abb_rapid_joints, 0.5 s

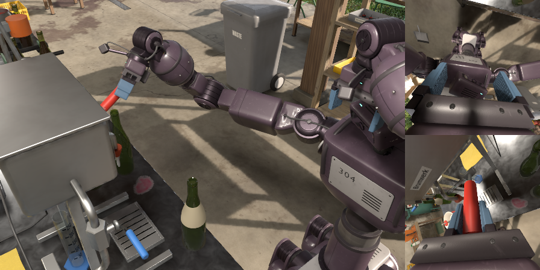R joints 64 80 4 79 -100 98 -144, 634 -555 1365, 67 15 -72, -29 -85 -44, 28. L joints 136 41 -45 99 -41 115 -69, 316 -11 1468, 0 0 -100, 0 -100 0, 94. Torso joints 213. Camera 963 303 1913, -46 -63 -62, -81 59 0
T_ROB_R: MoveAbsJ [63.9,80.4,3.5,79.0,-100.2,97.7,-144.2], vmax, fine, tool0;
T_ROB_R: g_MoveTo 27.8;
T_ROB_L: MoveAbsJ [136.1,41.1,-45.4,98.6,-41.4,115.1,-69.5], vmax, fine, tool0;
T_ROB_L: g_MoveTo 94.0;
Set_torso [212.5];

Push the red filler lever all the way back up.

T_ROB_R: MoveAbsJ [90.7,78.4,-22.5,59.0,-100.2,109.5,-149.0], vmax, fine, tool0;
T_ROB_R: g_MoveTo 0.0;
T_ROB_L: MoveAbsJ [135.7,41.2,-45.5,98.6,-41.6,115.1,-69.8], vmax, fine, tool0;
Set_torso [213.4];
